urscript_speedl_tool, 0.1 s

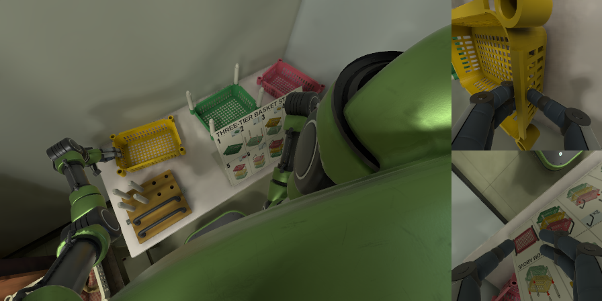R 300 695 368, 4 100 5, -100 4 5, 33, tips 0 -25 145, 12 25 146, -12 25 146. L -488 845 360, 52 75 40, -75 63 -19, 0, tips 0 8 143, 12 -6 146, -12 -6 146. Base. Camera 905, 0 91 41, 100 0 0

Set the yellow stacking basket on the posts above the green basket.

speedl(in_tool([-0.001, -0.003, 0.002, 0.00, 0.00, 0.00]), a=5) # right
rq_move(189) # right
set_thumb([0.000, 0.000, 0.000]) # right
set_index([0.000, 0.000, 0.000]) # right
set_middle([0.000, 0.000, 0.000]) # right
speedl(in_tool([-0.012, -0.044, -0.044, 0.34, 0.00, -0.10]), a=5) # left
rq_move(255) # left
set_thumb([0.000, 0.000, 0.000]) # left
set_index([0.000, 0.000, 0.000]) # left
set_middle([0.000, 0.000, 0.000]) # left
set_base([0.000, 0.000, 0.00])
